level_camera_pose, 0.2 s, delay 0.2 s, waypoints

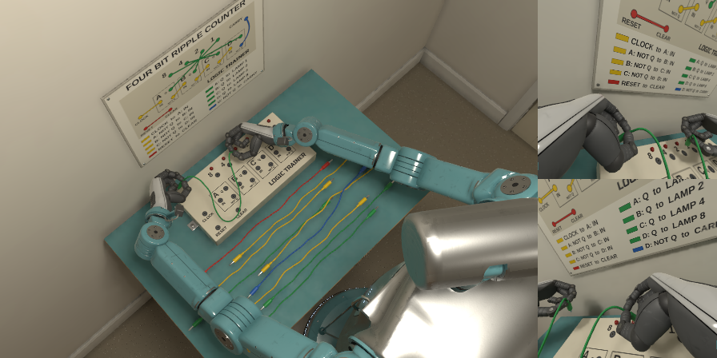R -105 1278 591, -69 48 -54, -62 0 79, 0, tips 18 38 106, 20 53 107, 6 44 63. L -219 1259 508, 60 57 56, 69 0 -73, 0, tips 17 -39 106, 19 -54 108, 6 -44 67. Base. Camera 1387, 0 93 38, 100 0 0
R474820398431548446438500579000t500500500i500500500m500500500 L445815377560557556569500427000t500500500i500500500m500500500 B500500500

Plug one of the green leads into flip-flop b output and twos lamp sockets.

R475825398432549446438500578000t501505498i500495497 L445815377559558556569500427000t500497498i501505497
